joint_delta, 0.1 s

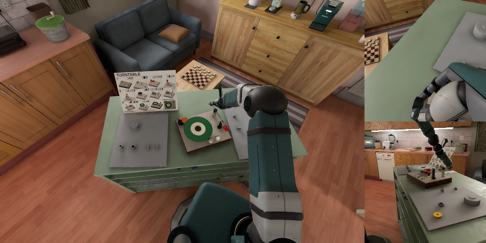R joints -30 60 85 5 91, 630 369 123, 5 73 -69, 65 -54 -53, 9, tips 16 30 125, 16 63 126, 6 45 63. Torso joints 806. Base. Head 32 58. Camera -1 210 903, 45 28 -85, 53 -85 0

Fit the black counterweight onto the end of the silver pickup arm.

R501497504499499491t501510498i501490497m500500500 E501500
